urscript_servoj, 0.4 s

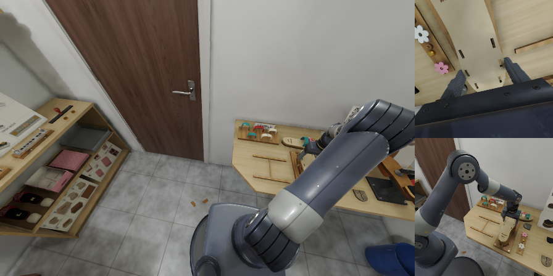R joints 37 54 73 0 53 -34, 480 -321 84, -1 0 -100, 6 100 0, 78. Torso joints 541. Base. Camera 15 165 760, 60 11 -79, 17 -99 0
servoj([0.6523, 0.9459, 1.2681, -0.0032, 0.9310, -0.5924])
rq_move(74)
set_torso([0.541])
set_base([0.000, 0.000, 0.0000])

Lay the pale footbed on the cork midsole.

servoj([0.6649, 0.9685, 1.2445, -0.0073, 0.9291, -0.6026])
rq_move(97)
